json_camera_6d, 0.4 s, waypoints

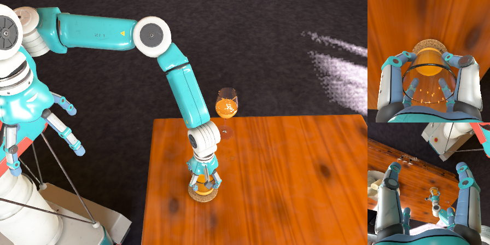R -244 27 537, 4 67 74, 40 -69 60, 126, tips 0 -73 123, 72 0 123, 0 72 123, -72 0 123. L 64 180 976, 5 67 74, -63 59 -50, 70, tips 0 43 123, 40 0 123, 0 -41 123, -41 0 123. Camera 908, -4 -67 -74
{"right": {"position": [-0.244, 0.027, 0.537], "rotation": [-0.916, -0.273, 0.293, 0.399, -0.690, 0.604], "gripper": 0.126, "thumb": [0.000, -0.073, 0.123], "index": [0.072, 0.000, 0.123], "middle": [0.000, 0.072, 0.123], "ring": [-0.072, 0.000, 0.123]}, "left": {"position": [0.064, 0.180, 0.976], "rotation": [0.773, 0.445, -0.451, -0.632, 0.594, -0.497], "gripper": 0.070, "thumb": [0.000, 0.043, 0.123], "index": [0.040, 0.000, 0.123], "middle": [0.000, -0.041, 0.123], "ring": [-0.041, 0.000, 0.123]}}

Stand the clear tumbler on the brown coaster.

{"right": {"position": [-0.245, 0.027, 0.537], "rotation": [-0.916, -0.273, 0.294, 0.399, -0.690, 0.604], "gripper": 0.126, "thumb": [0.000, -0.073, 0.123], "index": [0.072, 0.000, 0.123], "middle": [0.000, 0.072, 0.123], "ring": [-0.072, 0.000, 0.123]}, "left": {"position": [0.064, 0.179, 0.975], "rotation": [0.773, 0.445, -0.452, -0.632, 0.594, -0.497], "gripper": 0.081, "thumb": [0.000, 0.049, 0.123], "index": [0.048, 0.000, 0.123], "middle": [0.000, -0.048, 0.123], "ring": [-0.049, 0.000, 0.123]}}
